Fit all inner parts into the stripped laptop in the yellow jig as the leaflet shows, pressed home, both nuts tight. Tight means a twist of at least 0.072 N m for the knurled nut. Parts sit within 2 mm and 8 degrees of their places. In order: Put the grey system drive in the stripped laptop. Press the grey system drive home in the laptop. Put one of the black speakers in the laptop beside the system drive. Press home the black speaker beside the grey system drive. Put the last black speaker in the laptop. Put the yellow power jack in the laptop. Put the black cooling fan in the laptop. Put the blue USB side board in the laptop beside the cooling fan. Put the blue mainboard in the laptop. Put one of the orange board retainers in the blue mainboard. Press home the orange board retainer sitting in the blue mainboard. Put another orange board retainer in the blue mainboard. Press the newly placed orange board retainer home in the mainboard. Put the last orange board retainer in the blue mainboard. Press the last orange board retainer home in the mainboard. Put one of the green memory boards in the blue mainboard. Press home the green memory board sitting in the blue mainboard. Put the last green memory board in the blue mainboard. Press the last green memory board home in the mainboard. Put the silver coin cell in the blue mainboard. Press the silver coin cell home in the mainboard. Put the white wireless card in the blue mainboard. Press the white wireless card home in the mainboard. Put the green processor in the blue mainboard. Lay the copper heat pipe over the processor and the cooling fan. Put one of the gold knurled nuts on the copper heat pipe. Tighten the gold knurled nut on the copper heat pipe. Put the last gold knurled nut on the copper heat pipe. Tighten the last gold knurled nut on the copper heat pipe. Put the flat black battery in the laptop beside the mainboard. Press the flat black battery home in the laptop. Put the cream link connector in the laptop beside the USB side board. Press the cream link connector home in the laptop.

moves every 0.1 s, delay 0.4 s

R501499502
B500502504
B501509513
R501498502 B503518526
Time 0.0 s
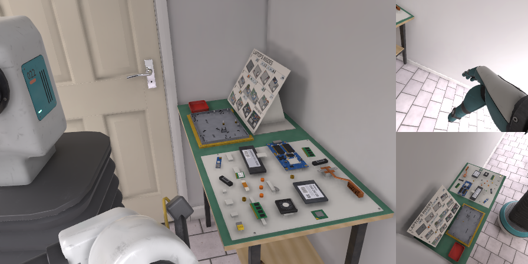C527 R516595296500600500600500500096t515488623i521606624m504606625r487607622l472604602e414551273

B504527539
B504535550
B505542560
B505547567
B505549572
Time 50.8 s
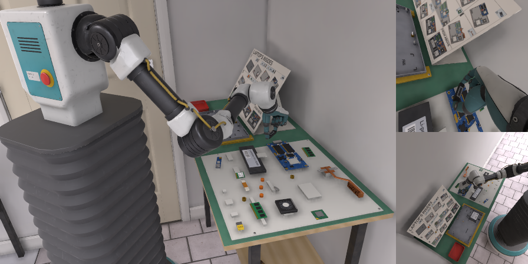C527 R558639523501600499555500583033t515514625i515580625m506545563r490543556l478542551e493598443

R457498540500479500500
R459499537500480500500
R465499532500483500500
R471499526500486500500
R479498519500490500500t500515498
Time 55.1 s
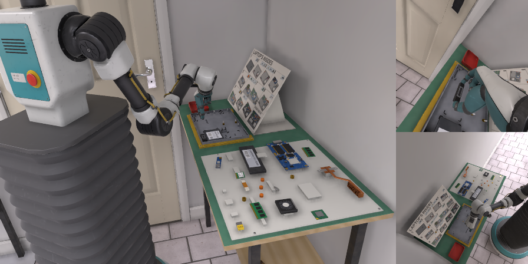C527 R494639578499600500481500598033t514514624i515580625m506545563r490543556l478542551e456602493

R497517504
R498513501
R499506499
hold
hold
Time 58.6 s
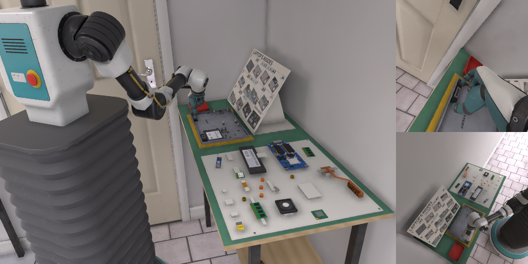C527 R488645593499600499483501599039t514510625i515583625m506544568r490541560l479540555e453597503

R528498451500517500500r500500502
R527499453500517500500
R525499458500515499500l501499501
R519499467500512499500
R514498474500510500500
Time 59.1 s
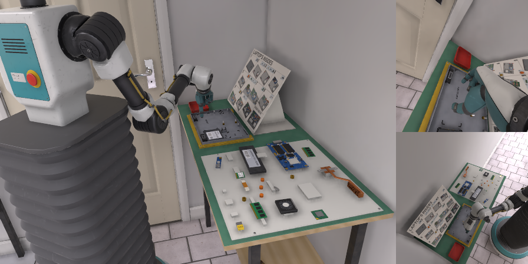C527 R500639574499600500507500600039t515510625i515583625m506544574r490540565l478540558e457605486

R510499482500507500500
R506499490500504500500
R502499495
hold
hold
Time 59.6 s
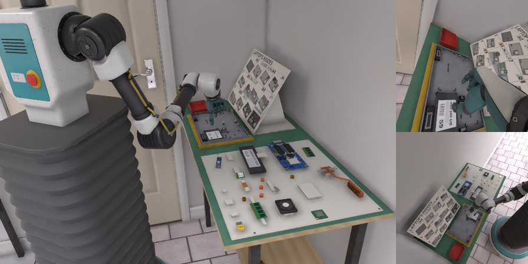C527 R511639557500600501528499596039t515510625i515583625m506544574r490540566l479539559e463608469

hold
hold
hold
R500499500
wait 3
Ri500501500
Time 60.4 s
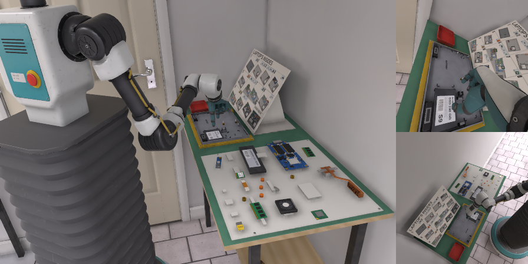C527 R512639556500600501529499596039t515510625i515583625m506544574r490540566l479539559e464608468

Rt500495501i500507501
Rt500487500i500515500
Rt500481499i500519499
Rt500483498i500515498
hold
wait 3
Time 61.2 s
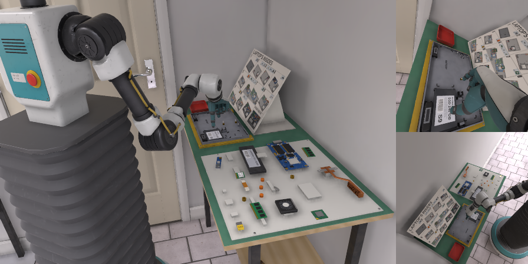C527 R512639556500600501529499596063t515495625i515601625m506544574r490540566l479539559e464608468

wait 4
B498502493
B496506481
B493511468
B491515456
B489519446
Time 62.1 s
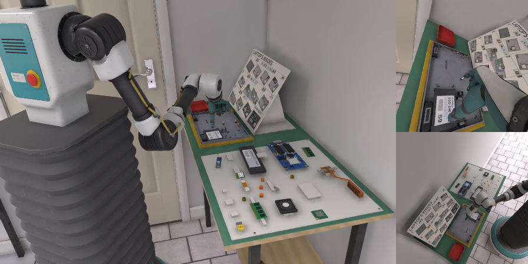C527 R512640555500600501530499595071t515488623i515604624m506544574r490540566l479539559e463608467

B487522436
B485524429
B485525425
B485525425
B485524427
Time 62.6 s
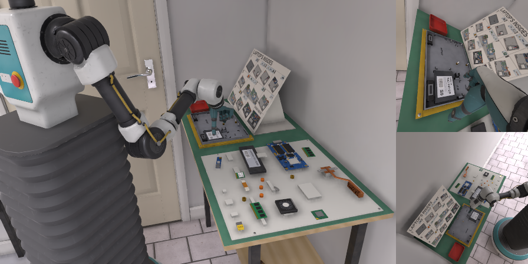C527 R515639533500600501546499589071t515488623i515604624m506544574r490540566l479539559e451608455

B486523430
B487522436
B489519444
B491516453
B493511465
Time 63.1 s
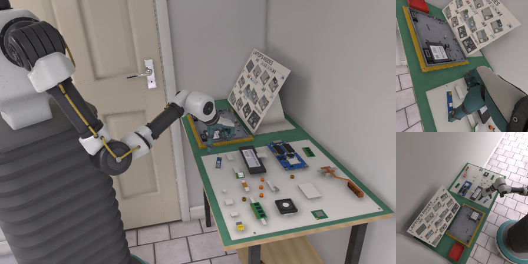C527 R511639497500600501569499572071t515488623i515604624m506544574r490540566l479539559e429608439

B495507478
B498503491
hold
hold
hold
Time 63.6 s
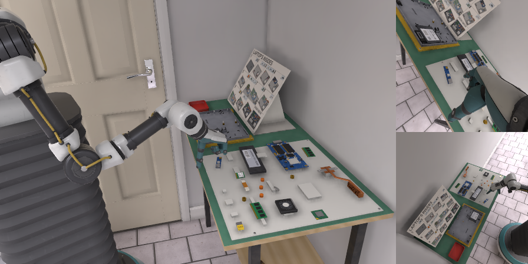C527 R504639478500600501580499561071t515488623i515604624m506544574r490540566l479539559e414608433

hold
hold
hold
hold
hold
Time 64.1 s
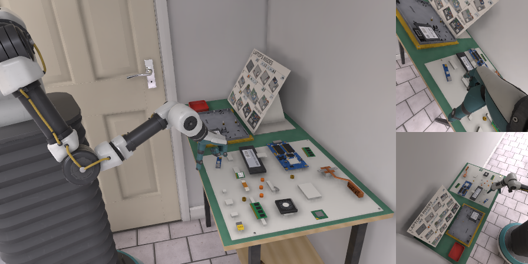C527 R505640477500600501580499560071t515488623i515604624m506544574r490540566l479539559e414608433

hold
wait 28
R500499495500501500500t500512501i500492501
R502499487500503500500t500516500i500488501
R505500473500506499500t500514499i500488501
R507502461500508499500t500510493
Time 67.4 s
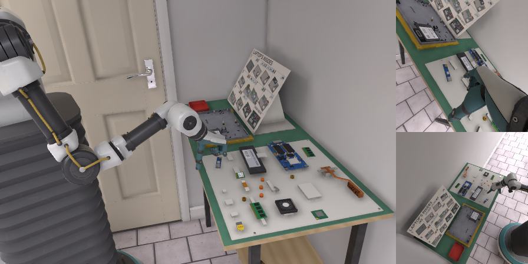C527 R505639477500600501580499560071t515488623i515604624m506544574r490540566l479539559e414608433

R510502450501510499500t500512486i500493490
R511503443501511499500t500511485i500491486
R512503439500512499500t501511489i501490483
R512503440500513499500t502512494i502491489
R512502440500513498500t501508498i502490495
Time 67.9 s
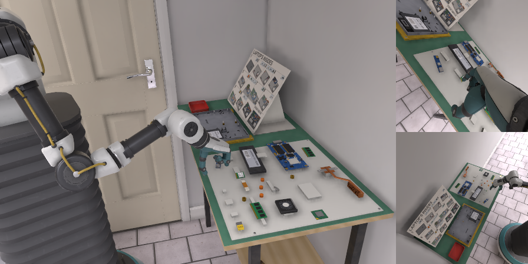C527 R509641461501600501586498551042t515509618i515588625m506544574r490540566l479539559e415605417

R511503441500512498500t501505499i502490499
R510502447500511499500t500500499i500495500
R510503453500510499500t500499500i500496500
R507507465500507499500
R504511476499505499500t500502500i500498500
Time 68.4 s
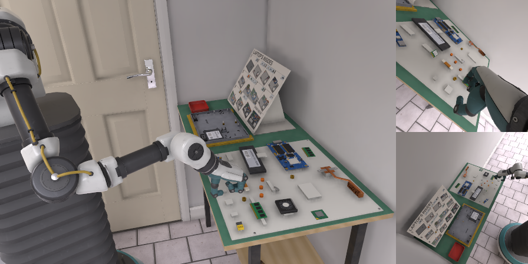C527 R517643428504600502595496530018t517524606i517571608m506544574r490540566l479539559e416592392

R502511488t500501500
R501509497t500503499i500497499m500500499r500500499
R500505502t500503500i500499500m500499500r500501500
R499501502i500497499m500500499
Rt500500501i500501500m500500501
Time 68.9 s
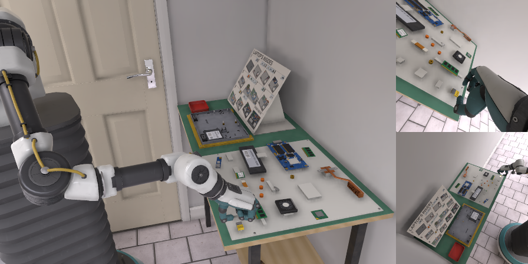C527 R521648411505600501598495518016t517525606i517567608m506544574r490540566l479539559e417587387

Rt501500500
hold
hold
hold
hold
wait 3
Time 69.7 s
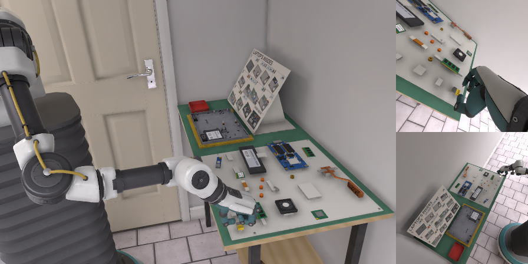C527 R521650411505600501598495518013t518527606i517567607m506543575r490541566l479539559e417588388

R499503501
R499507500
R500509501501499500500
R500510501
R499509501
R499506501
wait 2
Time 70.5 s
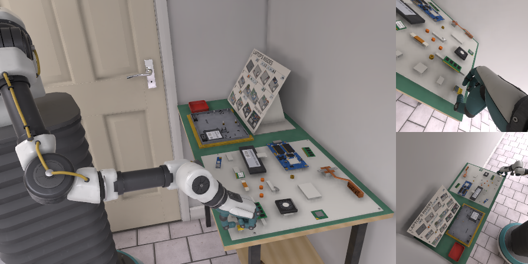C527 R521654411505600502598495519013t518527606i517567607m506543575r490541566l479539559e417590391

hold
Rt500505500i501495500
hold
hold
Ri500495500
hold
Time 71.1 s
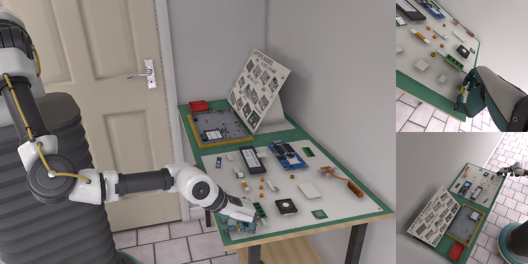C527 R521656411505600502598495519012t518528606i518566607m506543575r490541566l479539559e417591392

Rt500498500i500498500
Rt500500499i500499499m500500499r500500499
Rt500502498i500498498m500500497r500500497l500500498
hold
Rt500504499i500497499m500500497r500500497l501500497
Rm500500497r500500497
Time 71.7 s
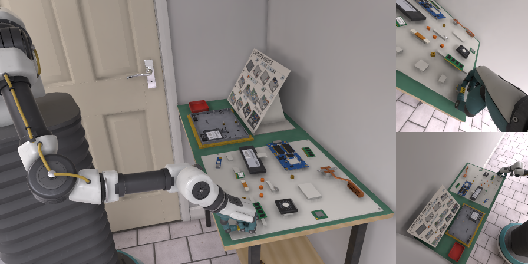C527 R521656411505600502598495519006t518531606i518560608m506543575r490541566l479539559e417591392

Rm500500497l501501498
Ri501496499m500500497r500500497l500500498
Rm500500497l500500498
hold
Rm500500497r500501498l500501498
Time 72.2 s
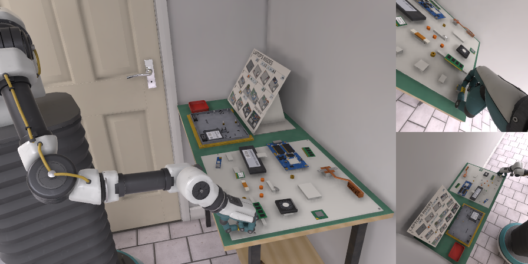C527 R521656411505600502598495519004t518533606i518560607m506544570r490541562l479539556e417591392

hold
hold
R499492500m500501499r499501499l500501499
R500483501
R500474508500501500500
R500471518499503500500
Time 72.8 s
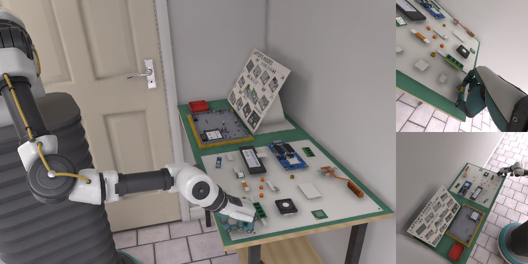C527 R521656411505600502598495519004t518533606i519560608m506544565r490541558l479540553e417591392

R502479535499506501500
R504488552500508501500
R505495563500509501500
R505498567500510501500
R505499570500511502500
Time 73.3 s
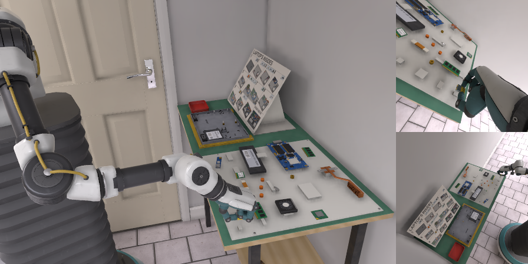C527 R521646416505600501599494516004t518533606i519560608m506545564r490542557l478541552e418591392

R504498568500511502500
R504498568500511501500
R504499566500511501500
R504498564500510501500
R504497558499509501500
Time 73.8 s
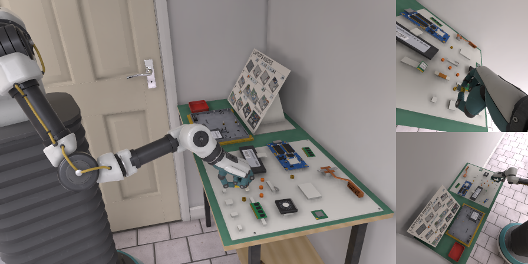C527 R523644450503600501600497497004t518533606i519560608m506545564r490542557l478541552e421605430

R503498550500507501500
R502498539500506500500
R500498525500504500500
R500498515500502500500
R500498506i500495497
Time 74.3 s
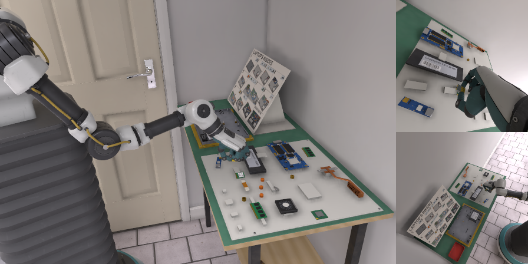C527 R524644484500600500598500479004t518533606i519560608m506545564r490542557l478541552e425599462

R499499503
hold
hold
B501500501
B505502507
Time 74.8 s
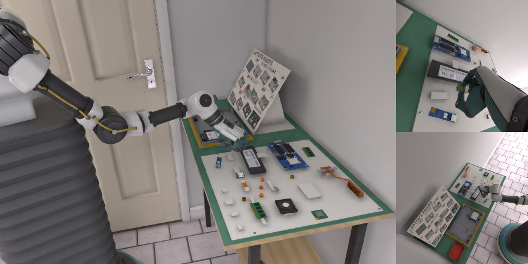C527 R525644494500600500597500474004t518533606i518560608m506545564r490542557l478541552e427596468

R499498500 B512505518
R500499501500501500500 B521509531
B529513543
B535516553
B539518560
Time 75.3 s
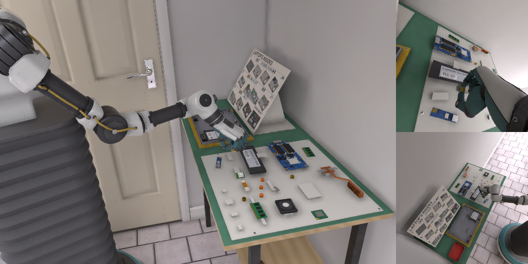C527 R525644497500600501597500476004t518533606i518560608m506545564r490542557l478541552e428596472

B541519563
B542520565
R498497499 B540519563
B537517557
B533515550
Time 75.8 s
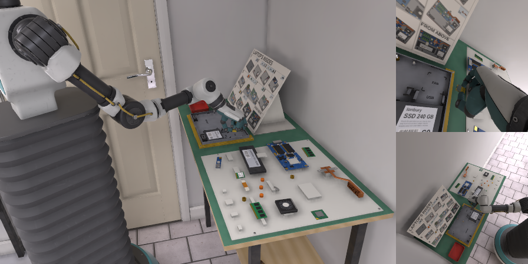C527 R529644543500600500600500493004t518533606i518560608m506545564r490542557l478541552e439596503

B525511539
B517507527
B509504514
hold
hold
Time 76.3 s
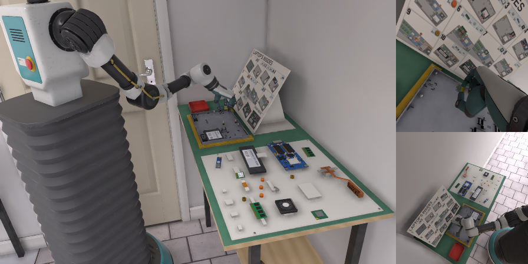C527 R523644597500600500599500514004t518533606i518560608m506545564r490542557l478541552e444597535

hold
hold
hold
hold
hold
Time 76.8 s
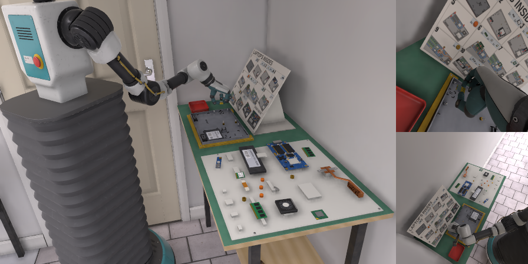C527 R521644604500600501598500518004t518533606i518560608m506545564r490542557l478541552e444597539

hold
hold
Rt500501500
hold
hold
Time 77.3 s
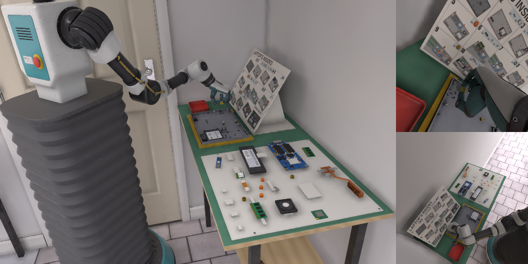C527 R521644605500600500598500518004t518533606i518560608m506545564r490542557l478541552e444596539

hold
hold
hold
hold
hold
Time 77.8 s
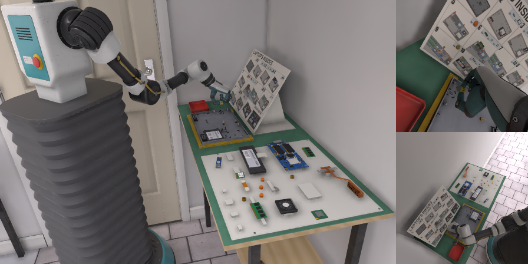C527 R521644605500600500598500518005t518532607i518560607m506545564r490542557l478541552e444596539

hold
R498503500500500499500
R498509500501499498500
R497515500501499498500
R497517500501499497500
R498514500501499497500
R498510500
R499504500501500499500
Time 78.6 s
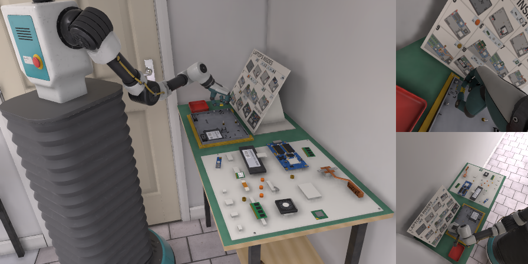C527 R521648605501600501598498519005t518532607i518560607m506545564r490542557l478541552e443597538

hold
hold
hold
hold
hold
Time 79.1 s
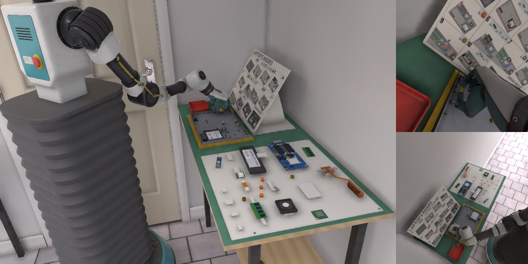C527 R520653605504600503598495520005t518532607i518560607m506545564r490542557l478541552e442598538

hold
R498500500
R498502500501500501500
R498503500
R499502500
R499501500
Ri501497499
Rt500501500i500499500
Rt500499500i500501500
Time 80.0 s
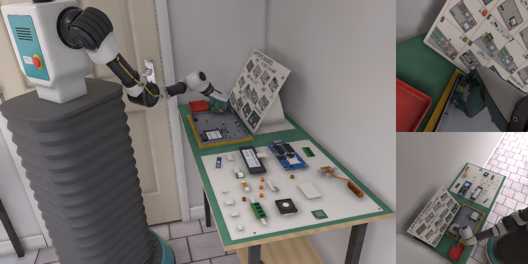C527 R520655605503600503598496520005t518532607i518560607m506545564r490542557l478541552e443598538

Rt500496500i499503499
Ri500503499
hold
Ri500502500m500499503r500500502l500499502
Rm500499504
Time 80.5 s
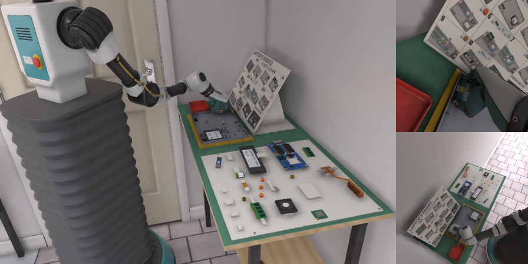C527 R520655605503600503598496520006t518532606i518561608m506545564r490542557l478541552e443598538

Rm500499504r500500503l500499503
Rm500500505r500500503l501499504
Rt500501500m500500505r500501503l501499504
Rr500500502l501499503
Rr500500502
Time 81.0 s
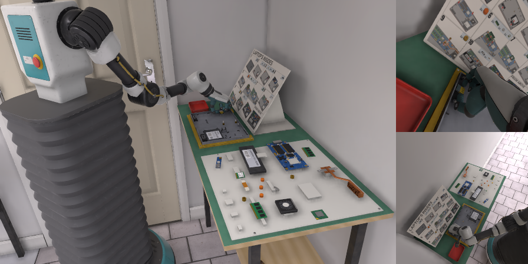C527 R520655605503600503598496520010t518529606i518564607m506544567r490542559l478540554e443598538

Rm500500501l500500501
Rm500500501l500500501
Ri500500501r500499501l500500501
Rm500500501
Rr500499501
R499498500r500499501
hold
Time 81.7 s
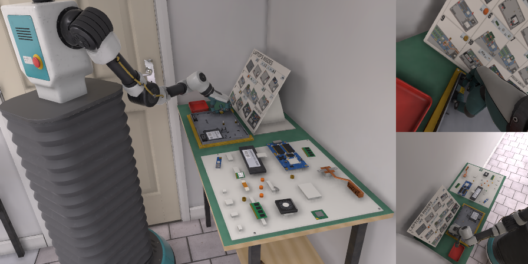C527 R520655605503600503598496520009t518530606i518565608m506543574r490540565l478539559e443598538

Rr500500501
Rr500500501
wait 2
R499491500
R499483499
R499473497
R499467493500499500500
R501468481499498500500
R503476467499497501500
R506485452499496501500
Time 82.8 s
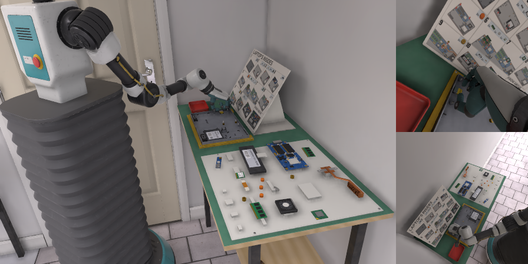C527 R521649605503600504598496520009t518530606i518565608m506543574r490540566l478539559e442598537

R508494441499495501500
R508498439498495501500
R508498444498495501500
R506498454499496501500
R504499464499497501500
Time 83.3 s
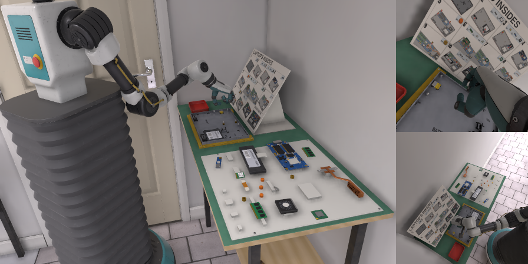C527 R524639585502600503597497526009t518530606i518565608m506543574r490540566l478539559e444605520

R502498477499498501500
R501498487
R500499494500499500500
hold
hold
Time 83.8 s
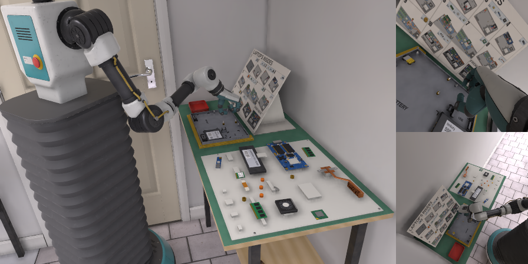C527 R528639562500600501595500532009t518530606i518565608m506543574r490540566l478539559e450607497

hold
hold
hold
R500498501
R500499501
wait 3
